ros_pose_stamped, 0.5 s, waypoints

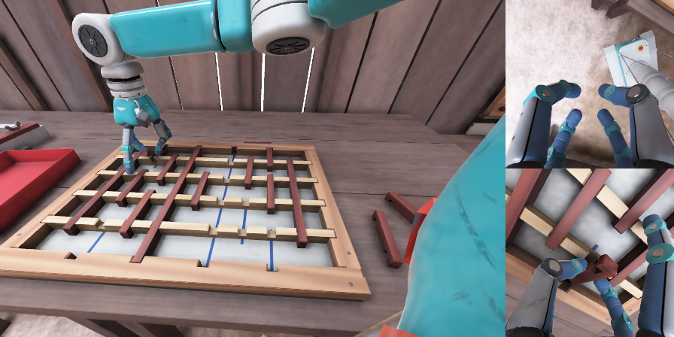R 574 -141 44, 1 0 -100, 79 61 1, 15, tips 0 -13 123, 76 0 122, 0 16 123, -77 0 121. L 389 303 226, -1 0 -100, 41 -91 0, 31, tips 0 22 123, 22 0 123, 0 -22 123, -22 0 123. Base. Head -43 38. Camera 140 -59 278, 58 -54 -61, -68 -73 0
right_pose: {position: {x: 0.5742, y: -0.1408, z: 0.0443}, orientation: {x: 0.440, y: 0.898, z: 0.003, w: 0.002}}
right_gripper: {position: 0.0154}
right_thumb: {thumb_x: 0.0000, thumb_y: -0.0129, thumb_z: 0.1230}
right_index: {index_x: 0.0759, index_y: 0.0000, index_z: 0.1216}
right_middle: {middle_x: 0.0000, middle_y: 0.0159, middle_z: 0.1226}
right_ring: {ring_x: -0.0770, ring_y: 0.0000, ring_z: 0.1212}
left_pose: {position: {x: 0.3890, y: 0.3029, z: 0.2262}, orientation: {x: -0.978, y: -0.209, z: 0.005, w: 0.000}}
left_gripper: {position: 0.0310}
left_thumb: {thumb_x: 0.0000, thumb_y: 0.0223, thumb_z: 0.1232}
left_index: {index_x: 0.0225, index_y: 0.0000, index_z: 0.1230}
left_middle: {middle_x: 0.0000, middle_y: -0.0221, middle_z: 0.1230}
left_ring: {ring_x: -0.0222, ring_y: 0.0000, ring_z: 0.1229}
base: {forward: 0.0000, left: 0.0000, turn_left: 0.000}
head: {pan: -0.752, tilt: 0.658}

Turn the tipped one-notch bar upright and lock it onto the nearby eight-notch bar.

right_pose: {position: {x: 0.5741, y: -0.1405, z: 0.0735}, orientation: {x: 0.440, y: 0.898, z: 0.003, w: 0.002}}
right_gripper: {position: 0.0006}
right_thumb: {thumb_x: 0.0000, thumb_y: -0.0039, thumb_z: 0.1184}
right_index: {index_x: 0.0755, index_y: 0.0000, index_z: 0.1219}
right_middle: {middle_x: 0.0000, middle_y: 0.0029, middle_z: 0.1161}
right_ring: {ring_x: -0.0750, ring_y: 0.0000, ring_z: 0.1222}
left_pose: {position: {x: 0.3889, y: 0.3029, z: 0.2263}, orientation: {x: -0.978, y: -0.209, z: 0.005, w: 0.000}}
left_gripper: {position: 0.0313}
left_thumb: {thumb_x: 0.0000, thumb_y: 0.0232, thumb_z: 0.1226}
left_index: {index_x: 0.0228, index_y: 0.0000, index_z: 0.1227}
left_middle: {middle_x: 0.0000, middle_y: -0.0223, middle_z: 0.1227}
left_ring: {ring_x: -0.0222, ring_y: 0.0000, ring_z: 0.1226}
